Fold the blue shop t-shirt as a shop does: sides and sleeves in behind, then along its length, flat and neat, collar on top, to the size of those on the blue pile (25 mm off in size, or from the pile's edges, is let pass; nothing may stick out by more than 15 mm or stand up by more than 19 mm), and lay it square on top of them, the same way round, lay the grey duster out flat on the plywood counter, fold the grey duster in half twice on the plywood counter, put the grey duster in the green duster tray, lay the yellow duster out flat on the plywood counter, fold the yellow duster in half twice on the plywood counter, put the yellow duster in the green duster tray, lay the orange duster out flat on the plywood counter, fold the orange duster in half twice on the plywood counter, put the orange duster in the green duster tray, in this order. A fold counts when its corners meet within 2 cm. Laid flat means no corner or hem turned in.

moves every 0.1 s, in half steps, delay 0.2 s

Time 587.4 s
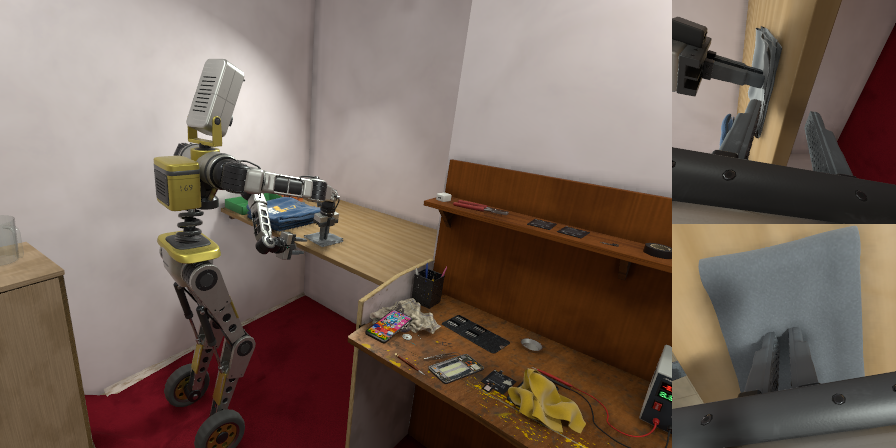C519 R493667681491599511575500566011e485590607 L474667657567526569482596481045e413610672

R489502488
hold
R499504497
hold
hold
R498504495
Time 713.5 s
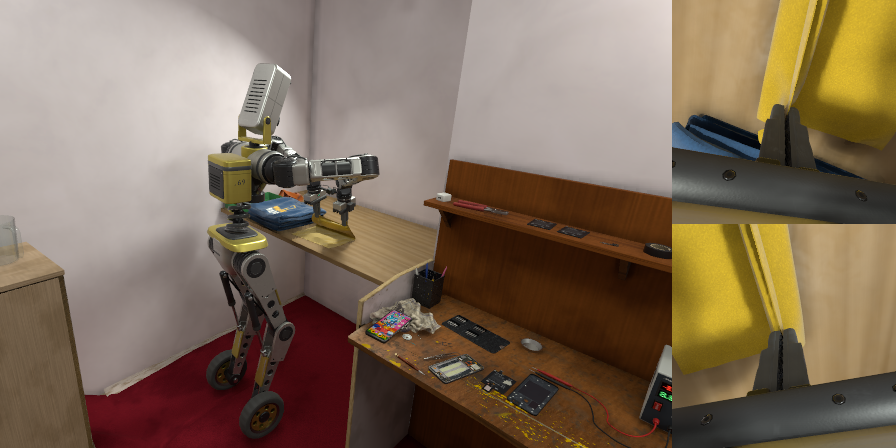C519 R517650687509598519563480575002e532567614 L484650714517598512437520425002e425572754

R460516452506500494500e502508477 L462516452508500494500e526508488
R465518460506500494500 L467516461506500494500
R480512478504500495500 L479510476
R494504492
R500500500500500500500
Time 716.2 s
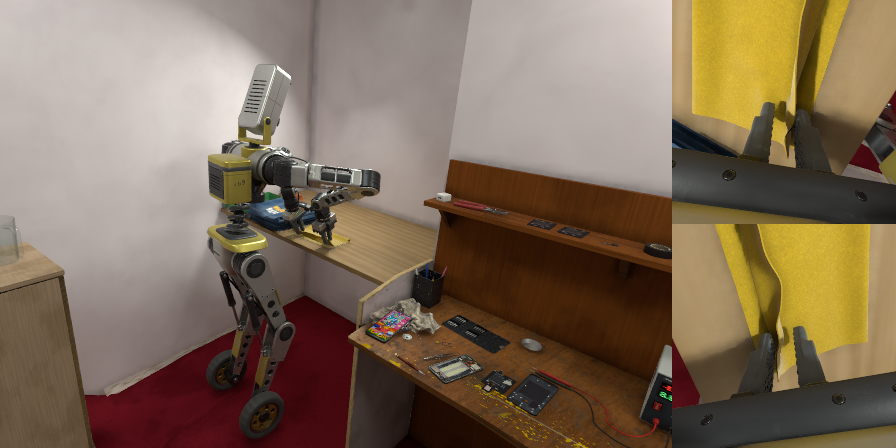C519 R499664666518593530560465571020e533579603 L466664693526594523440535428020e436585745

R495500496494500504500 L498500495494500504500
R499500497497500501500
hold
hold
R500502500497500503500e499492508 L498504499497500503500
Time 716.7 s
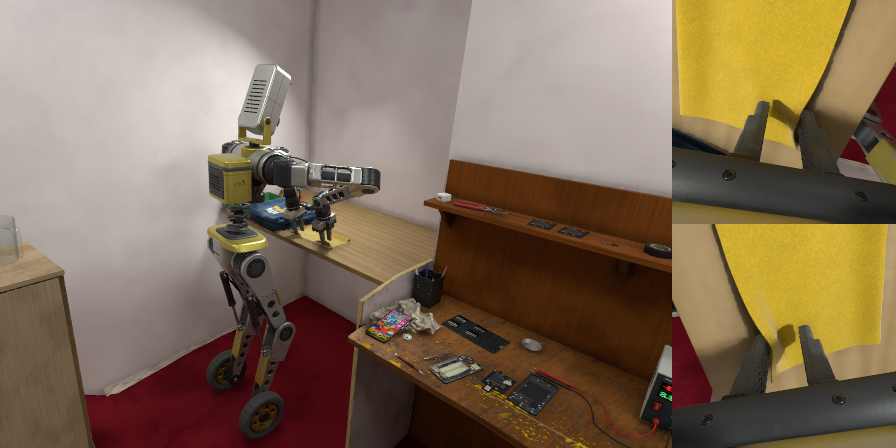C519 R498664665514596525562472573030e533578604 L465664692522596518438528427030e434584747

R500504500494500506500 L498506499494500506500
R500504500494500506500 L500506500494500506500
R500504500494500506500 L502504501494500504500
L500502500495500502500
hold
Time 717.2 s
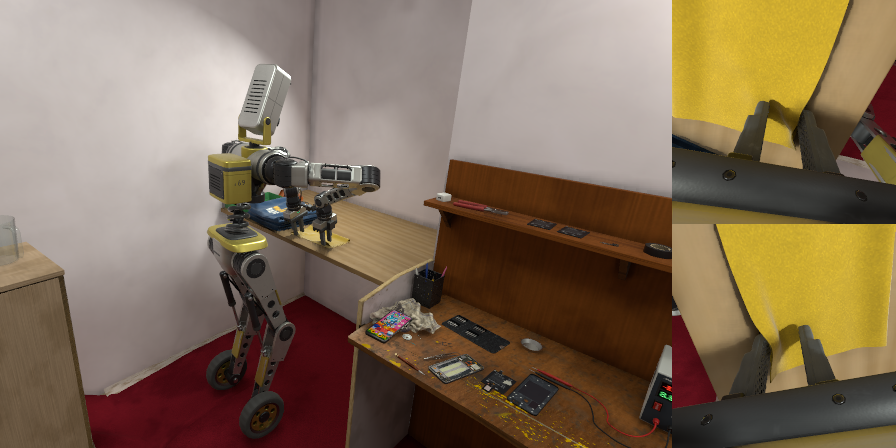C519 R498665665510597521563478574030e533576606 L465665692518597514437522426030e433584748

hold
R500500500500500500493 L500500500500500500492
L502502501
R500502500
hold
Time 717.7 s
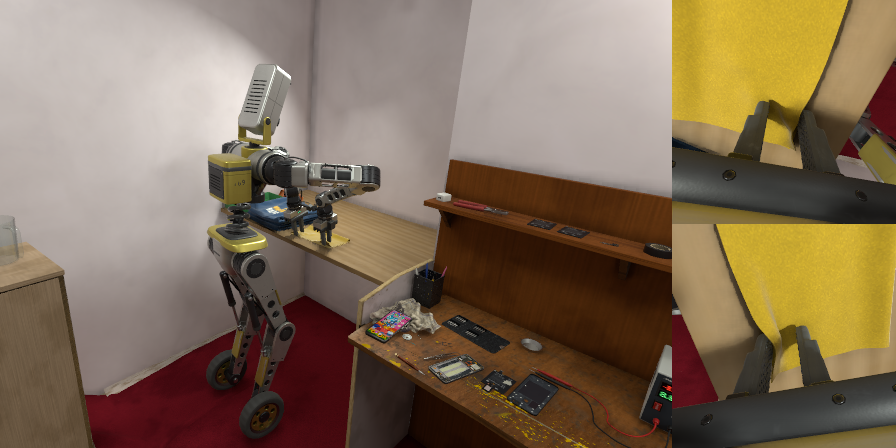C519 R498665665509598520563479575023e533576606 L465665692518598512437521425030e432584748

hold
hold
R502500501500500500492 L500500500500500500493
Le506492496
R501502503500500500494 L501502503500500500494
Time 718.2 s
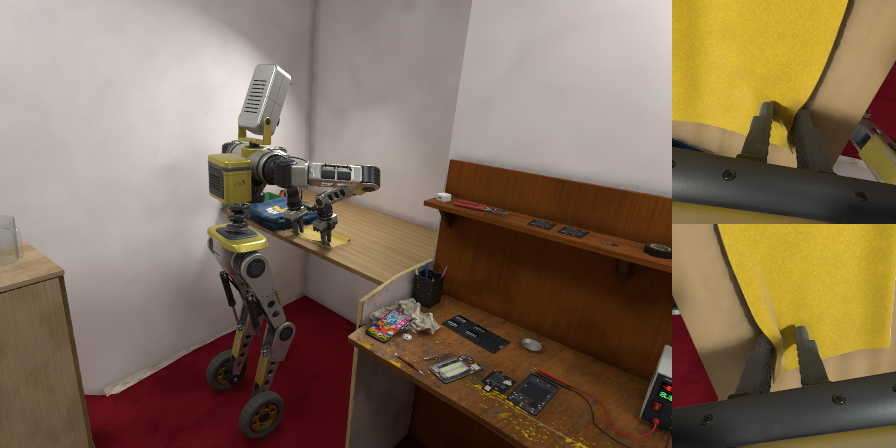C519 R498665665509598520563479575018e533576606 L465665692517598512437521425015e432585748

hold
hold
R500500500500500500495 L500500500500500500495
L502500501500500500495
hold
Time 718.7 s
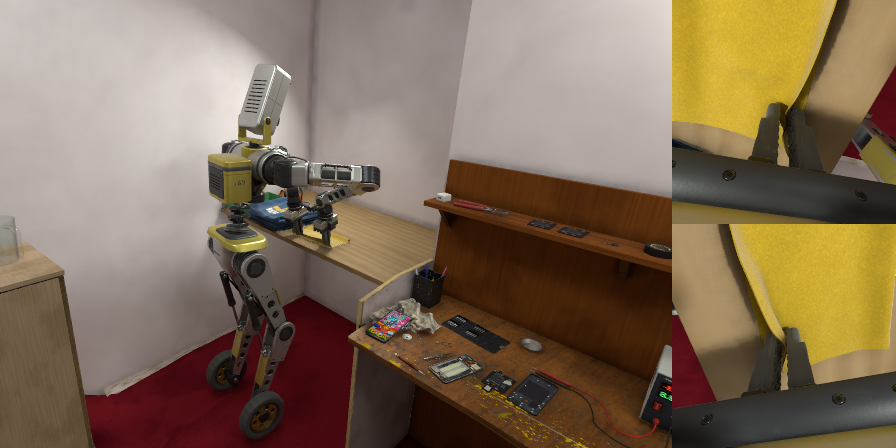C519 R498665665509598520563479575002e533576606 L465666693518598512437521425002e433583748

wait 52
R501498503 L499500502
R506488506 L504490506499500502500
R511476512497500501500 L511476512
R518462521 L518460521497500501500
R523452530497500501500 L522450527
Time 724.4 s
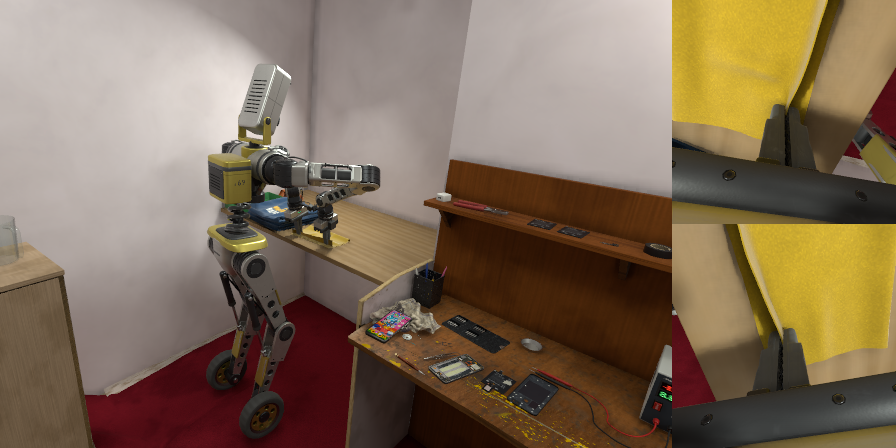C519 R499664666509598519563479575002e533574606 L466664693517598512437520425002e432581749

R528450535497500503500 L527450533497500501500
R530458536497500503500 L530458536497500503500
R534470542494500504500 L533470539494500504500
R539480546492500506500 L536478542493500508500
R543484553491500507500 L541484551491500507500
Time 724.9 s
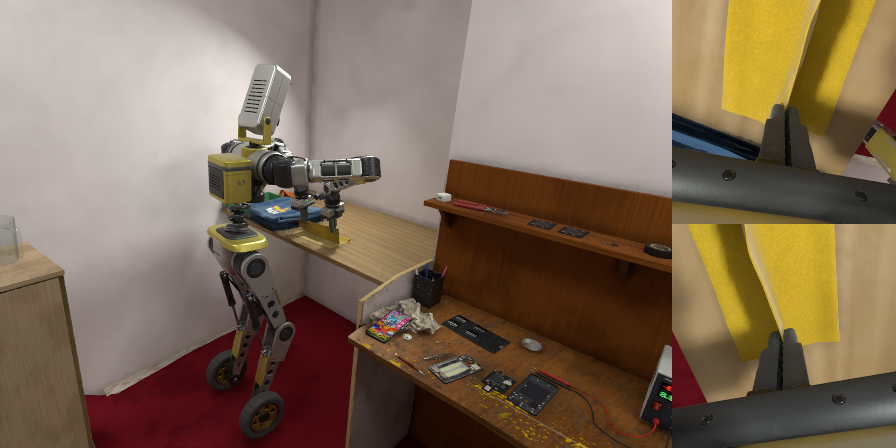C519 R505653674507598517564483575002e533567608 L472653701515598510437517425002e427574752

R546484557491500507500e493496544 L545486554491500507500
R545488554491500507500e491496543 L541488551491500507500
R541490551494500506500 L538490548492500506500
R533492539492500506500 L530492536492500506500
R521494524494500506500 L519496524494500506500
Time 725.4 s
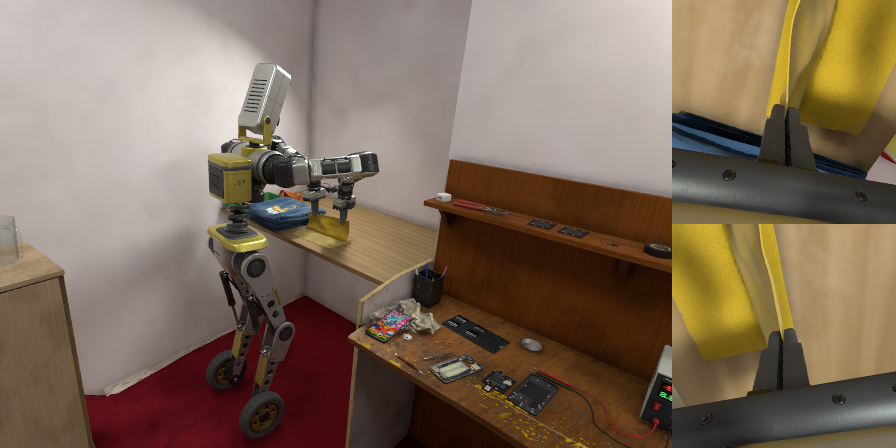C519 R517648688500600509564493576002e531565618 L483648714508600502436507424002e424572754

R505500504500500500500 L505500504502500501500
R491504488507500492500 L491502488509500493500e497486501
R480506474512500489500 L478504473512500489500e495484502
R470508464514500490500 L470508464512500489500e497490501
R466512458512500489500 L464512458512500489500e506496496
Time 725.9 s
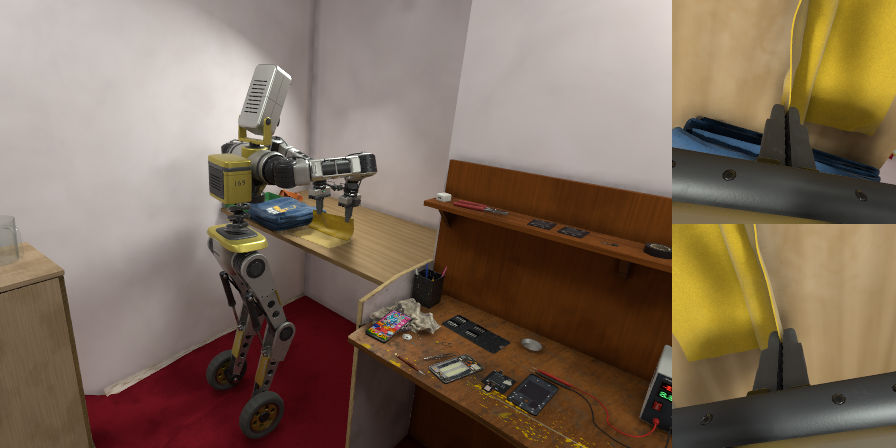C519 R520647692500600508564494576002e531566620 L487647717508600501436506424002e424571754

R465512456512500489500 L463512455512500489500
R465514456512500489500 L465514456512500489500
R467516461512500491500 L468516459512500491500
R472520467512500491500 L472518465512500491500
R477524470512500491500 L475524470512500491500
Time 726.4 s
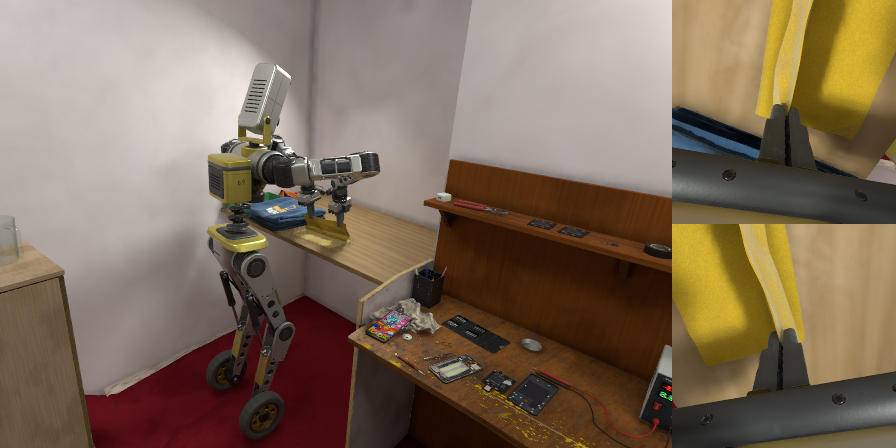C519 R512650681509598519563479575002e532565611 L478650707517598512437520425002e426571753

R478530473510500491500 L477530475512500491500
R481530476509500493500 L480532478511500493500
R488520485506500496500 L488520485506500496500
hold
hold
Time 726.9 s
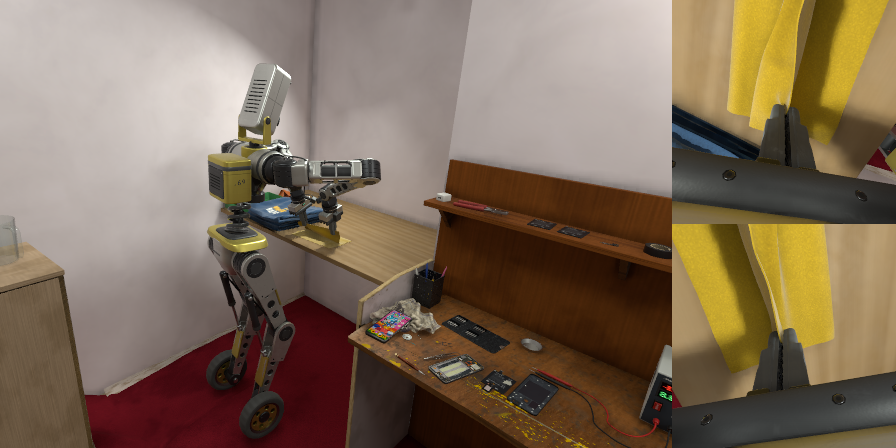C519 R505657673517594529561467572002e533571607 L471657699525594522439533428002e433577749

hold
R496508494503500499500 L494508494501500498500
R489516488503500497500 L488516485503500497500
R488520485503500497500 L486520485505500498500
R491518488503500497500 L489518488e515512488
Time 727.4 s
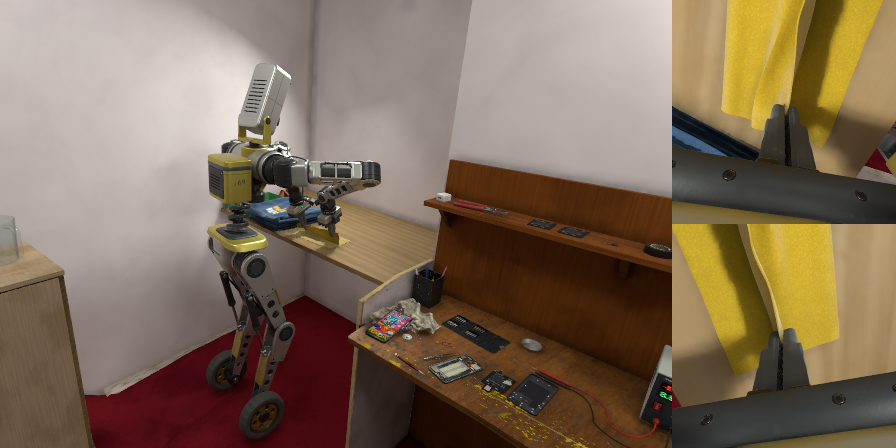C519 R504659673518594530560465572002e533573606 L470659698527594523440535428002e433578748

R494516494e501526492 L494516492501500498500e509508493
R496514494e500526489 L496514494
R498512495 L497512497
R497512497 L497512497
hold
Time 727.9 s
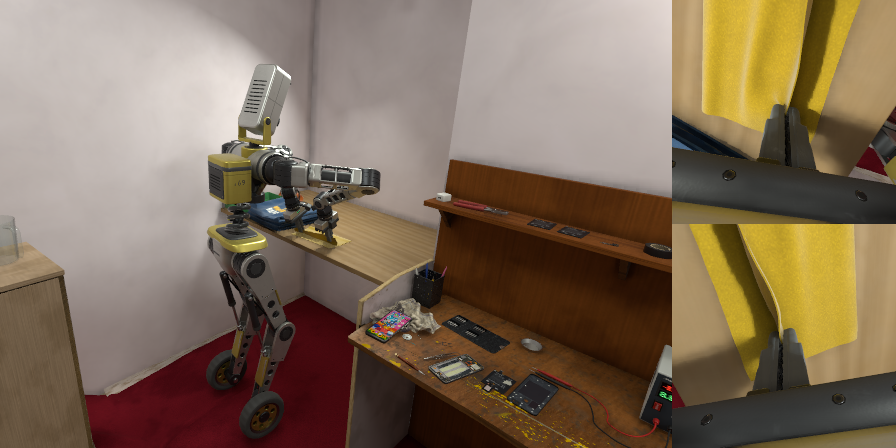C519 R502663670520593532560463571002e533579604 L468663695528593525440537429002e437582745

L500502500
hold
hold
R499494497
R499488497
R497490497503504499500
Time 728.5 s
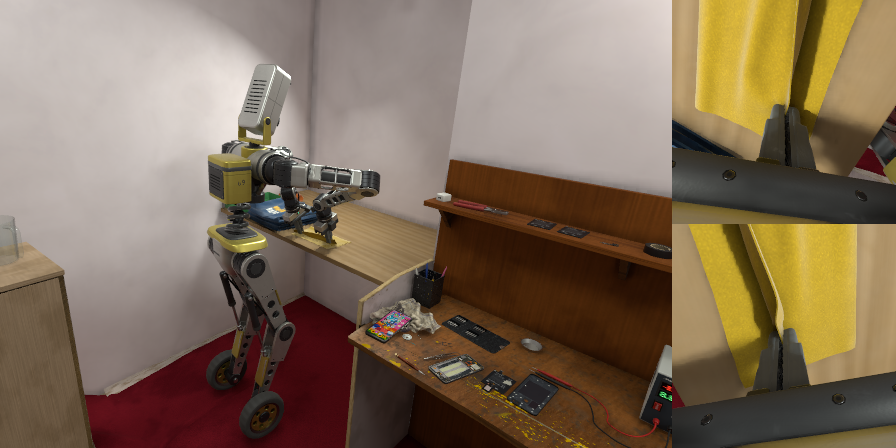C519 R502665669520593532560463571002e533580604 L467665695528593525440537429002e437583745

R494496494503506497500
R489500488503506497500
R488500485503506497500
hold
hold
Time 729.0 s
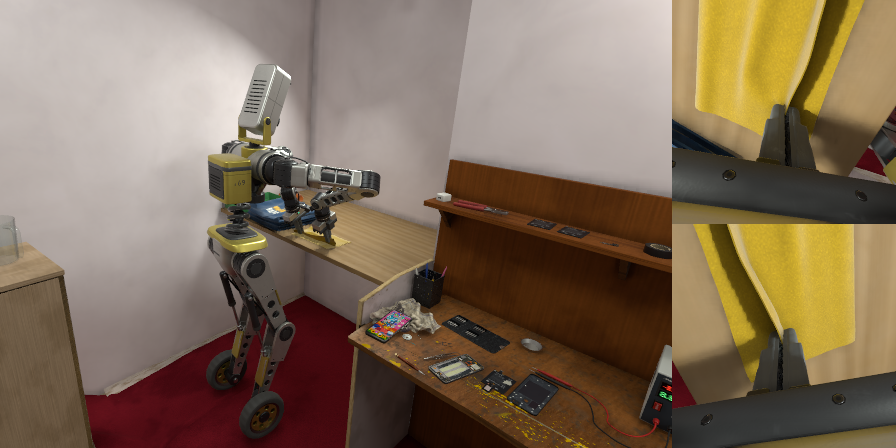C519 R500663668522592533562461568002e533581603 L467665695528593525440537429002e437583745

R500500500
hold
R498500499500500500510 L500500500500500500510
R497502497497500503500 L497498497497502503500
R494502494491500507519 L494498492494502506520
R493502491488500511500 L491498490491502507500
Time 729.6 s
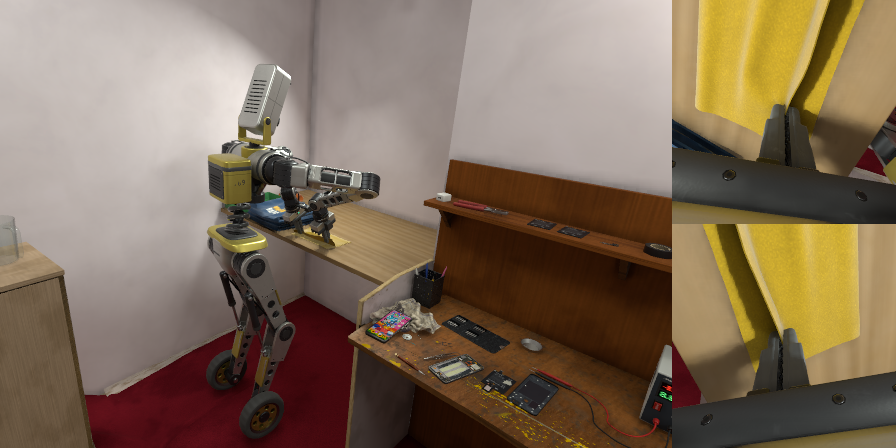C519 R499663666524591533562460567004e533582603 L467665695528593525440537429004e437583745

R491502490488500511512 L493498491490502509512
R493502491490500511500 L493498491490502509500
R492502493490500509500 L492498493491502507500
R495502496494500506500 L494498494494502504500
hold
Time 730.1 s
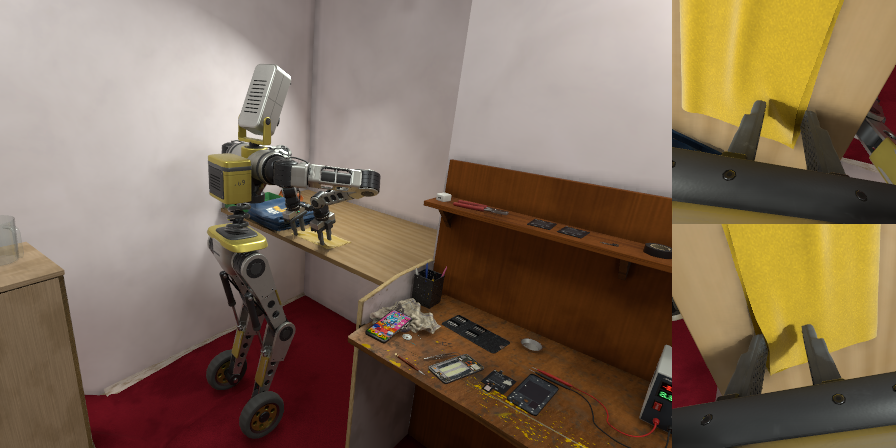C519 R497664664515596524565472570035e533580604 L465664692522596517436527428036e435582746

hold
hold
R502486501495510507500 L501486504
R503472503490520516500 L502472507
R504466506489524519500 L505464510
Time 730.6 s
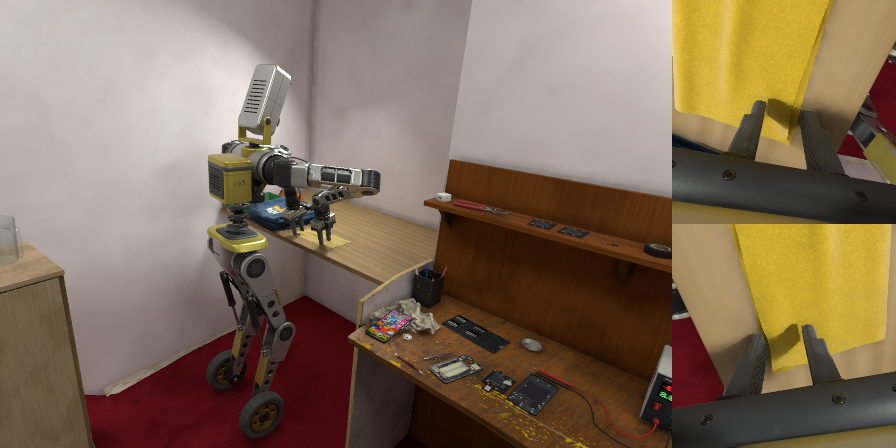C519 R496664664512597521566476571035e533579604 L464664692520597515435524428036e434582747

R504468506491524520500 L506464513
R504474506491524520500e500478494 L507462515e494484506
R504480508491524518500 L506462519e483464511
R502484511492526512500 L506458530495506502500
R499486515494530504500 L506452538492510504500
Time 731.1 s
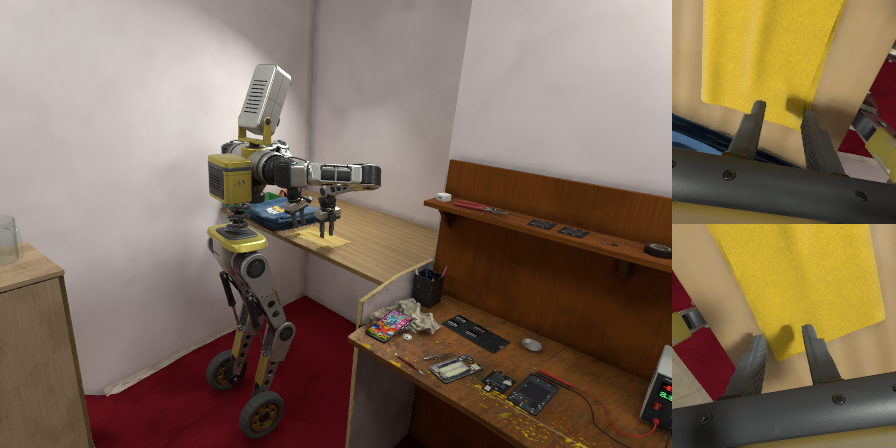C519 R497656665499599512582494557035e533573602 L466655694520597515435524428036e431576750

R495488520496530499500 L503450552490512503500
R491490526498530499500 L501448564490512503500
R487490531498530499500 L501448575492512506500
R484492534496530499500 L502450577492512506500
R480492538496530499500 L501460575492512506500
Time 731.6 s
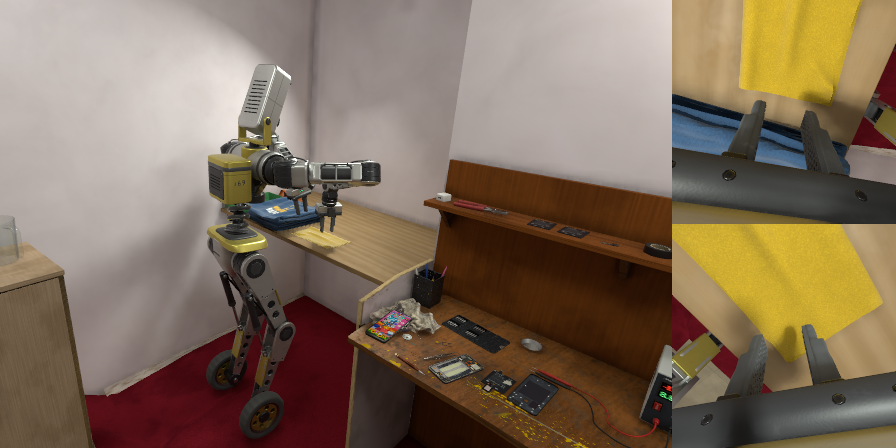C519 R497652670497600508595501532035e533572608 L467642707518598507429518432036e415565757

R478492539498530499500 L502468571492512504500
R477492541498530499500 L504476567492514504500
R476496538498530499500 L503484563493516502500
R473498535498532499500 L505488559493516502500
R473498533496530501500e483498549 L505488559493516502500e485500501
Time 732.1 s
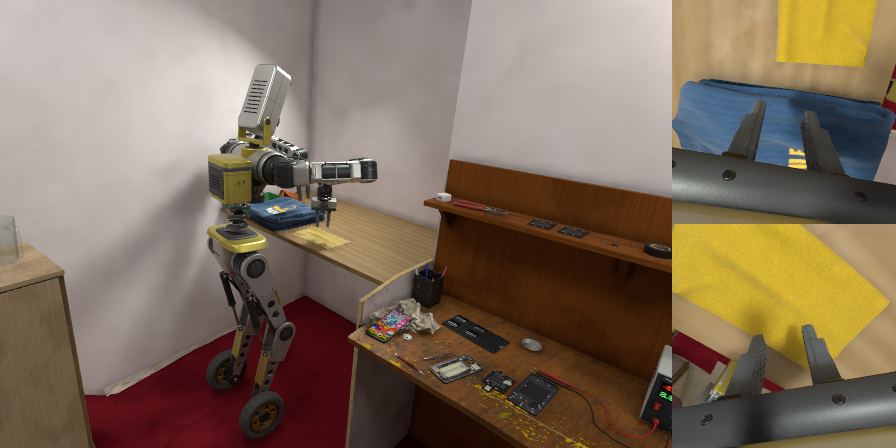C519 R492650680500600505600500504035e531572621 L468631726514599497421509440036e398563762

R474500531497528501500 L507490558493516502500
R475502529498526499500 L507490558493516502500
R473506529498526499500 L506494555493516502500
R473506529499526497500 L506494555493516502500
R471508528499526497500 L508496556493516502500
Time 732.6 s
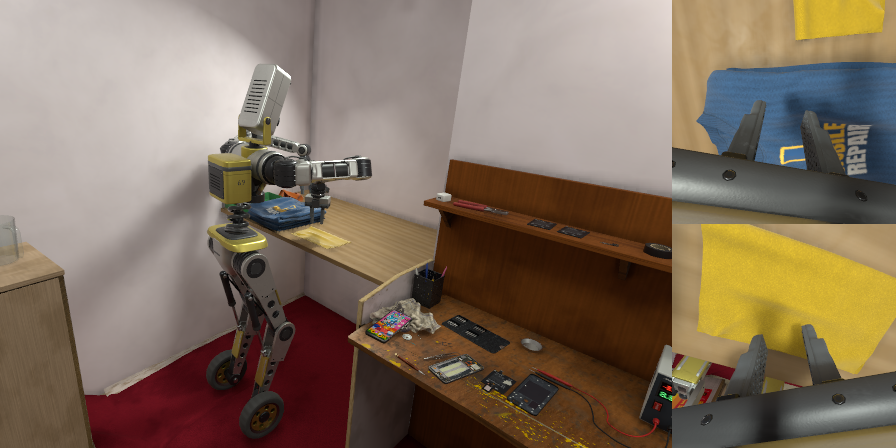C519 R484650689501600502597500476035e527573634 L470628742511599488412504452036e393564762

R470512530498526499500 L508498549493516502500
R470514530498526499500 L505498529
R470514532498526499500
R470516532498526499500 L500500500
R468520531498524499500
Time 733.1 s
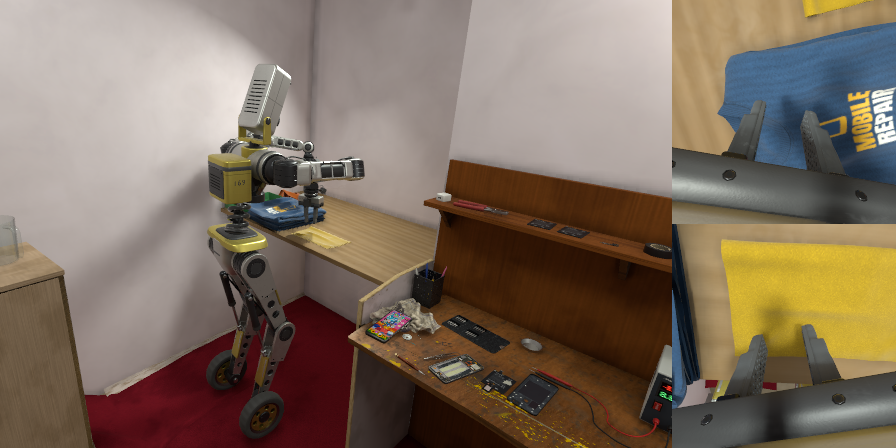C519 R477653697503600500588498453035e520576645 L471627755507598480407500464036e395566762

R468520531498524499500e465510539
R471520528500524500500e466508535
R483512517501516498500e481508519
hold
R500500500
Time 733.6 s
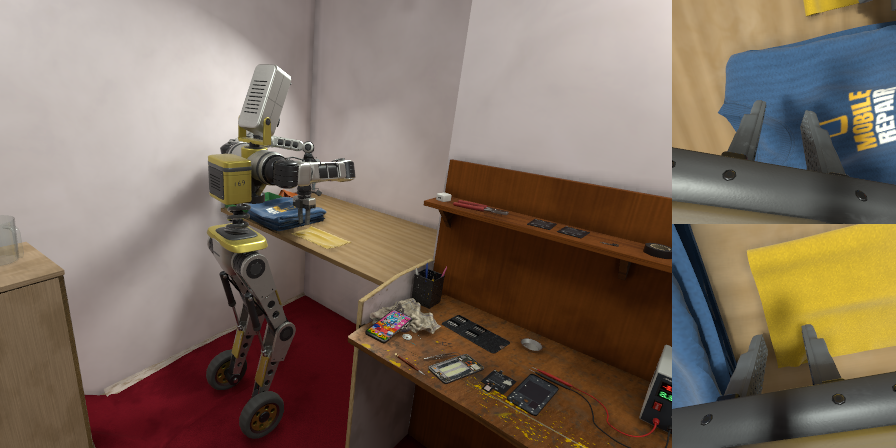C519 R468658706503600497575496434035e512580655 L471627755508598481407500464036e395566762

hold
R500502500500500500503
R500514500
R500528500
R500530500
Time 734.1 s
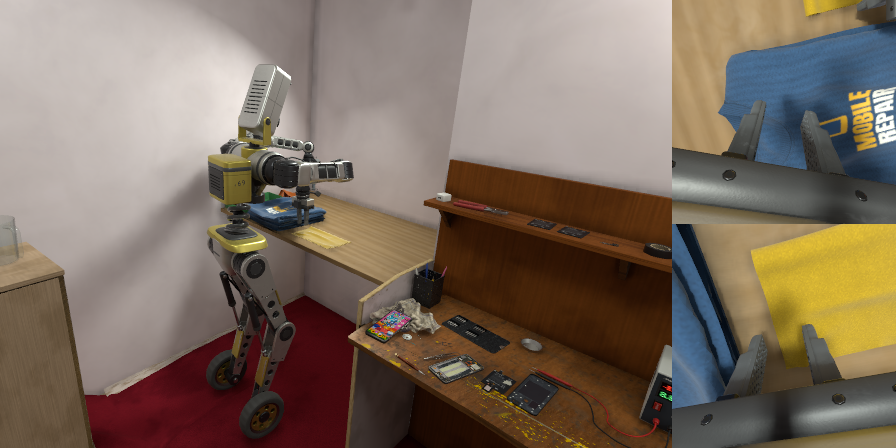C519 R468658706503600497573495432038e511581656 L471627755508598481407500464036e395566762

R500524500
R500520500
R500516500
R500514500
R500512500
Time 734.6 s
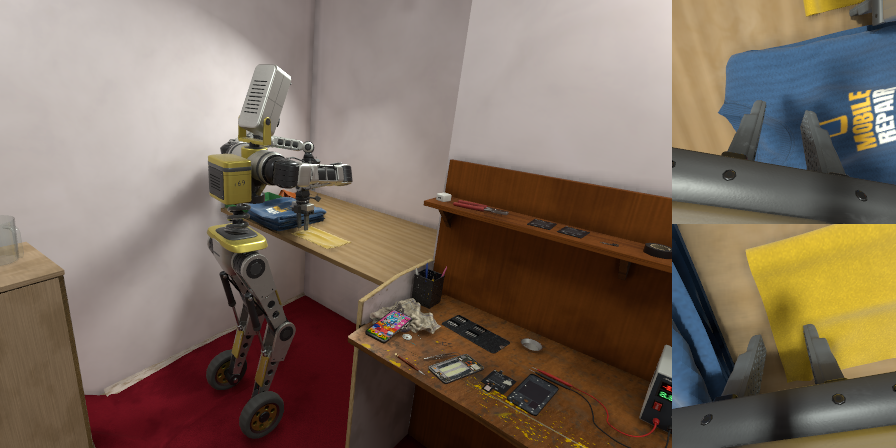C519 R468665706503600497573495432038e510585657 L471627755508598481407500464036e395566762

R499508502
R499504502
hold
hold
hold
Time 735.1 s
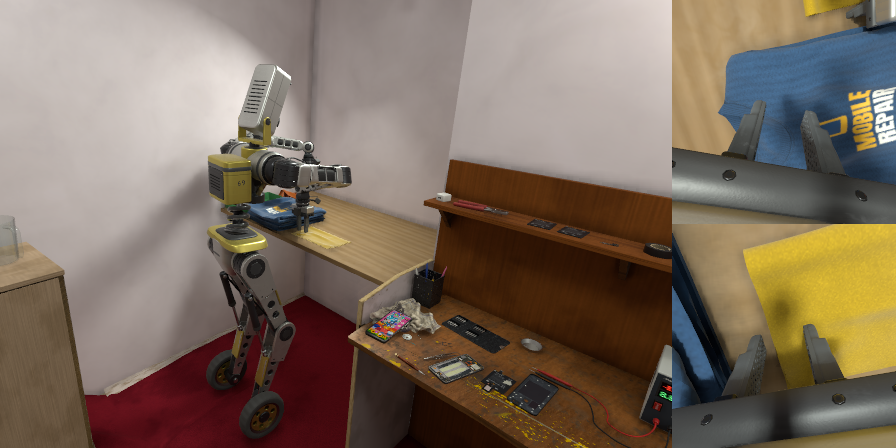C519 R468668706503600497573495432038e509586657 L471627755508598481407500464036e395566762

R498504499
hold
R501504498500500500494
R503504497
R504504495500500500493
R506504494
R506504494500500500494
R509504493
R509504493500500500494
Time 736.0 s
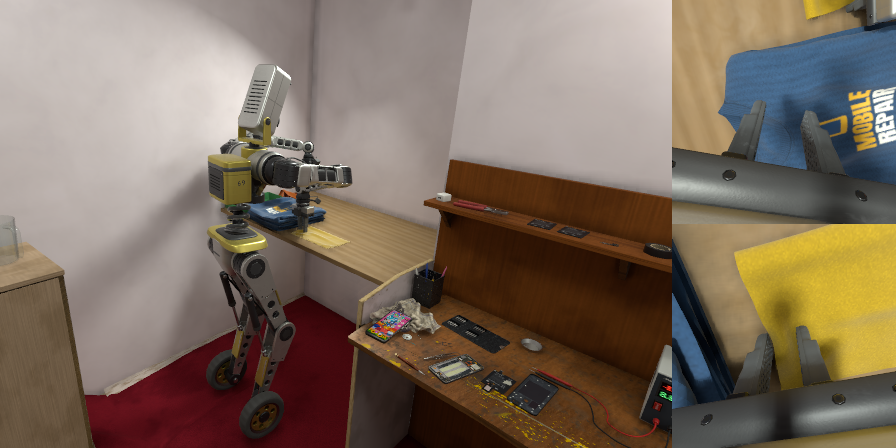C519 R468668706503600497573496432019e510586656 L471627755508598481407500464036e395566762

R509504493
hold
hold
hold
R506506496498500499496
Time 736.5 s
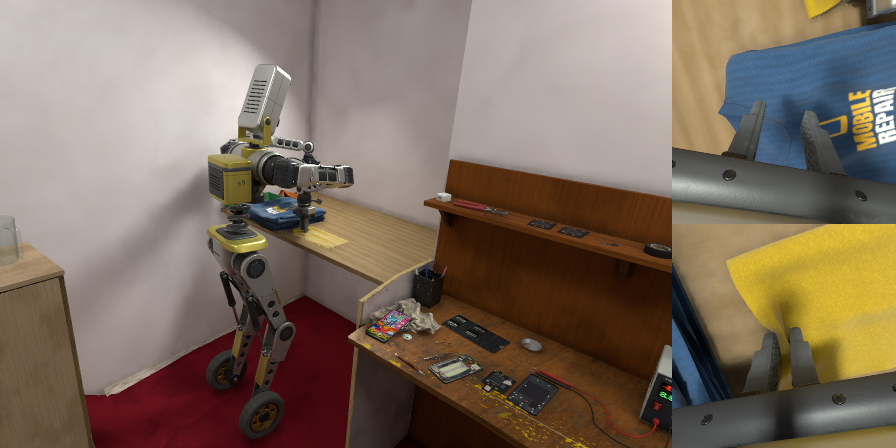C519 R470667704503600498573496432013e511586655 L471627755508598481407500464036e395566762

R506506494498500499494
hold
R505506498
hold
R503506497500500500497
hold
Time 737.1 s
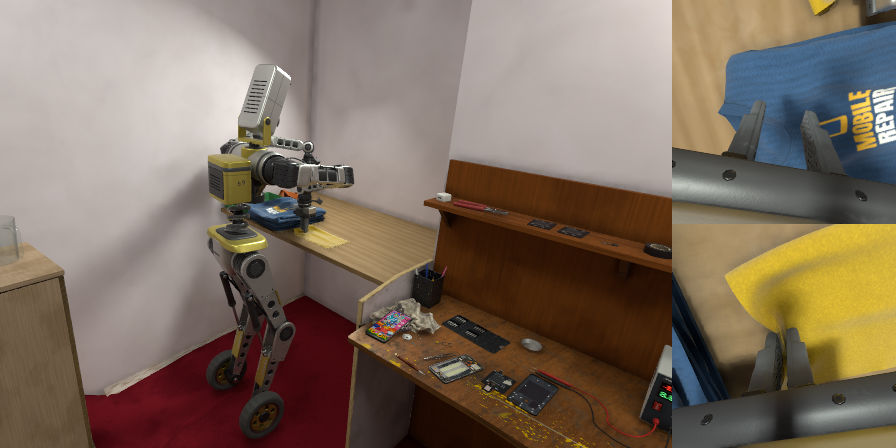C519 R470667704503600497573496432007e512586654 L471627755508598481407500464036e395566762

R503506497
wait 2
R503496497498500499507
R503486497
R503478497503500503500
R506474496506500506500
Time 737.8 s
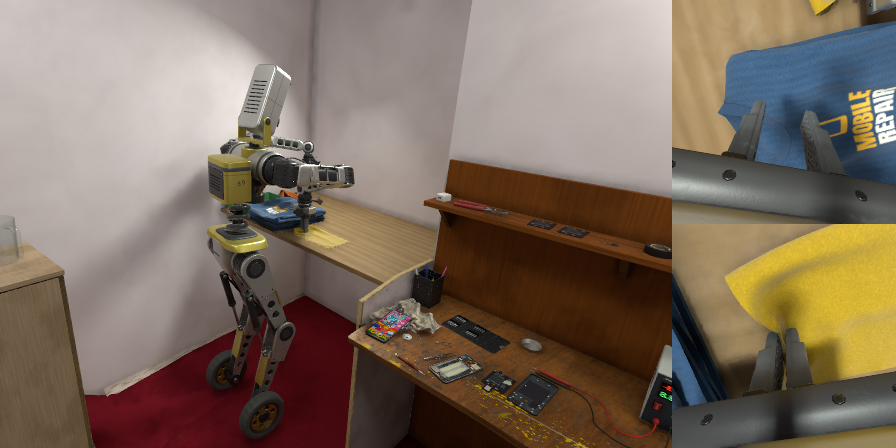C519 R470667704503600497573496432006e512586654 L471627755508598481407500464036e395566762

R510472491506500506500
R513474488504500506500e524478475
R518474485504500506500
R519476483504500506500
R513486488
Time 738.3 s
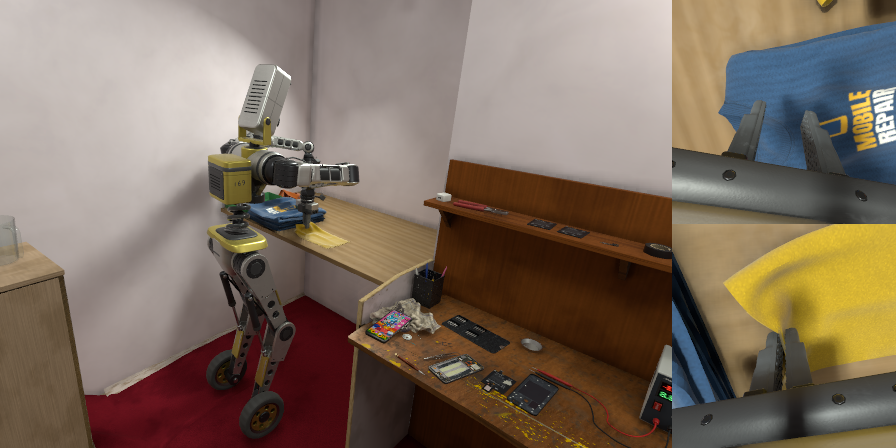C519 R472660702499600501573502432006e517582649 L471627755508598481407500464036e395566762

hold
R500500500500500500500
hold
R503498499
R512488489503502503500
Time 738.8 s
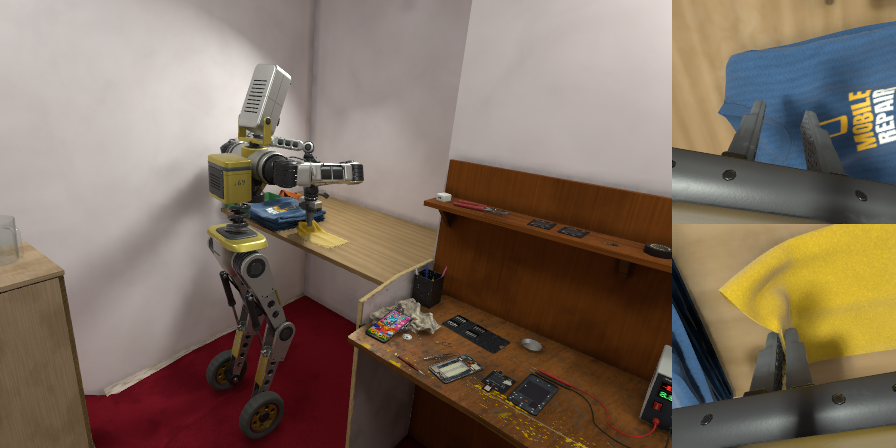C519 R475657699496600503573505432005e521580644 L471627755508598481407500464036e395566762

R523476478506502506500
R529474472506502506500
R529478472506500506500
R531484473506500506500
R534490470506502508500
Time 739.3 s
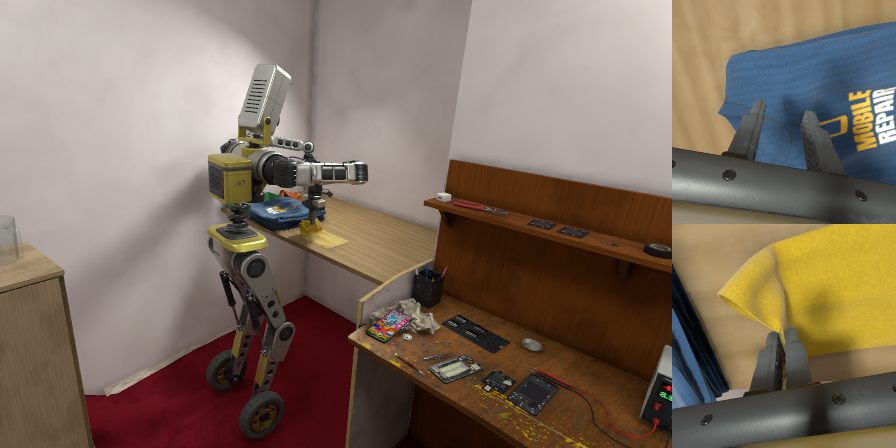C519 R479653695493599507572510431005e525578636 L471627755508598481407500464036e395566762

R535496468506502508500
R535502468506502506500
R537504467506502506500e516496436
R540506465507502509500 Le503494499
R539506467507502509500
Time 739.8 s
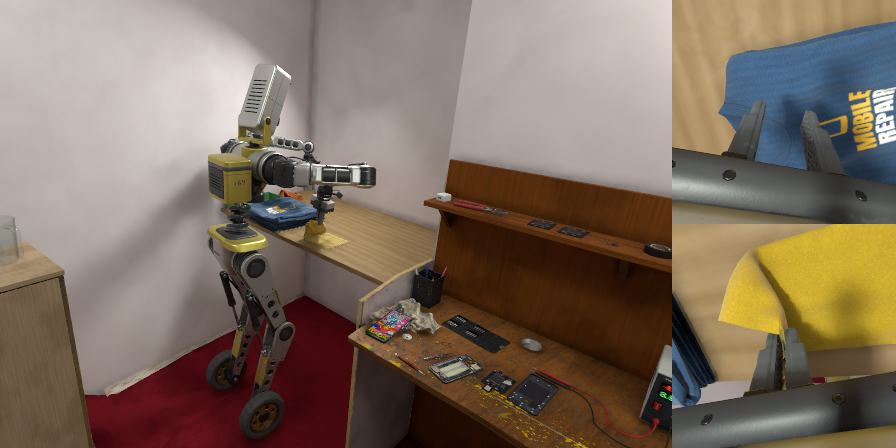C519 R488651687487598513570519432005e531578620 L471627755508598481407500464036e395566762

R535508468506500506500
R532510471506500506500
R530512477506502506500 L499500502
R527518478506502506500
R525522477506500506500
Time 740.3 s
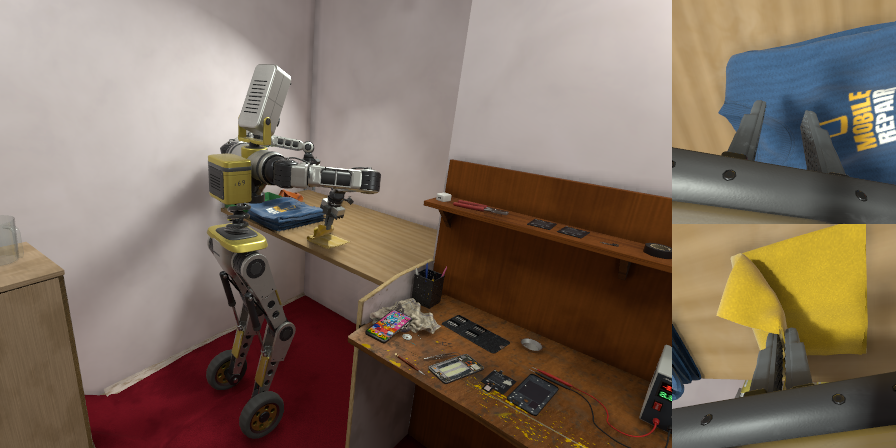C519 R498653678480596520568529432005e533579602 L471627755508598481407500464036e395565762

R524526479506500506500
R521526482506502506500
R512516489
hold
hold
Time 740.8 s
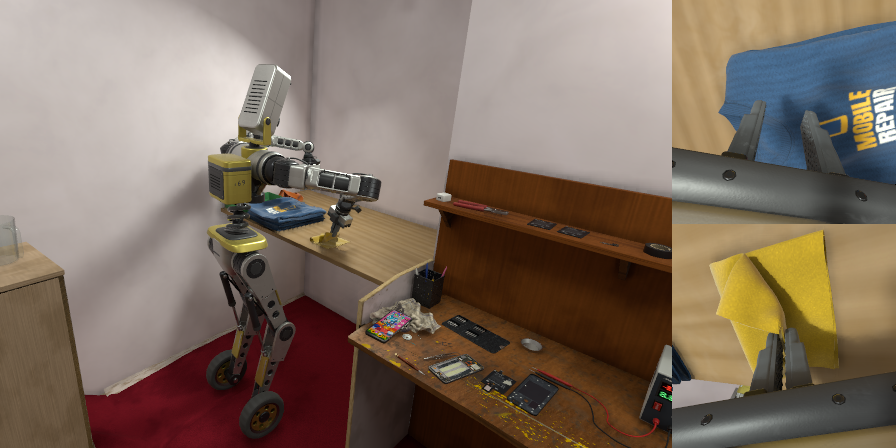C519 R505659672474593526565537434005e532583591 L471627755508598481407500464036e395565762

hold
hold
R500506500502500501500
R503512499503500503500
R503514497
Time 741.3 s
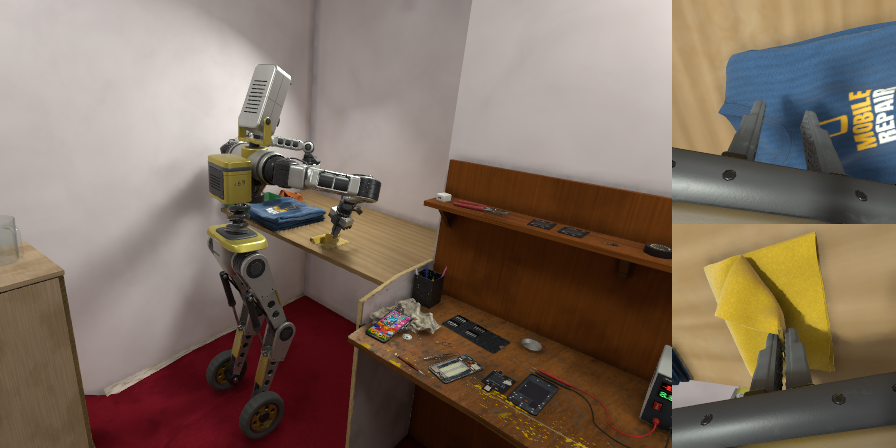C519 R505659672474593527565537434005e532583591 L471627755508598481407500464036e395565762

R503512497501500503500
R503514497501500503500
R503514497
R503508497502500501500
hold
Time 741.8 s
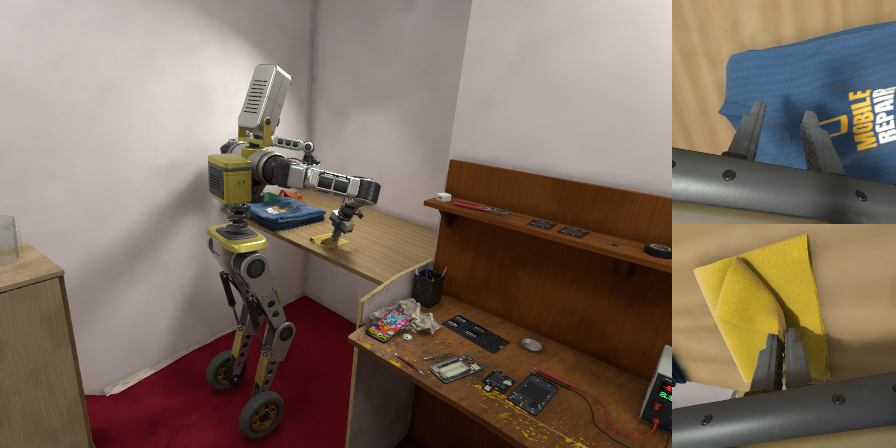C519 R506663671472592528564540434005e532585590 L471627755508598481407500464036e395565762

hold
hold
R501500498495500496510
R504500495491500490518
R506500494489500490500
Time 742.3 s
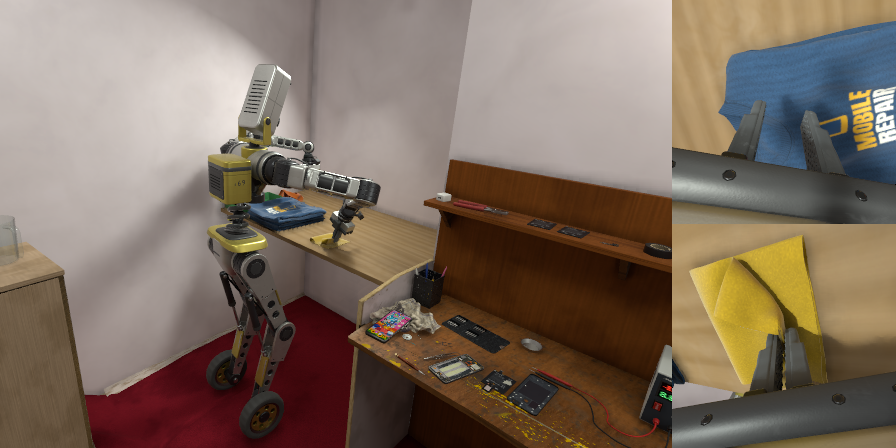C519 R506664671472592529564540434006e531585589 L471627755508598481407500464036e395565762

R508500494489500490511
R509502493489500488500
R510502491491500488500
R510502491492500493500
R512502489495500496500
